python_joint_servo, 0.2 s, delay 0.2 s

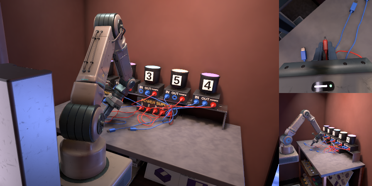R joints -16 36 -7 110 -147 -64 26, 430 169 54, -46 35 -82, 62 78 -1, 12. Torso joints 511. Base. Camera -385 -375 502, 88 37 -30, 41 -91 6
arm.servo_j([-0.283, 0.635, -0.118, 1.920, -2.568, -1.119, 0.448])
arm.gripper.move(0.012)
torso.move(0.511)
base.move(0.000, 0.000, 0.000)

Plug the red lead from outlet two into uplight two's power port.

arm.servo_j([-0.304, 0.557, -0.152, 1.943, -2.345, -1.035, 0.719])
arm.gripper.move(0.000)
base.move(0.000, 0.000, 0.001)
